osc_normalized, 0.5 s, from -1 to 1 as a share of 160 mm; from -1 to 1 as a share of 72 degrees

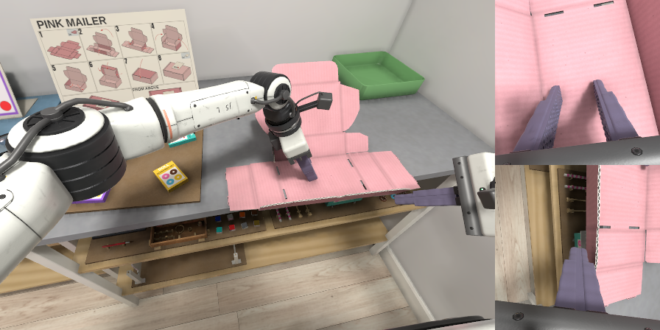R 360 -393 838, 51 21 -84, 86 -15 48, 0. L 494 -224 819, -2 -47 -88, -100 5 0, 43. Base. Head -9 49. Camera 146 -11 1258, 65 -10 -75, -15 -99 0

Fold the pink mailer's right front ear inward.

[0.393, 0.096, 0.063, 0.042, 0.050, 0.022, 1.00, 0.000, 0.000, 0.000, 0.000, 0.000, 0.000, 0.31, 0.000, 0.000, 0.000, 0.000, 0.000]
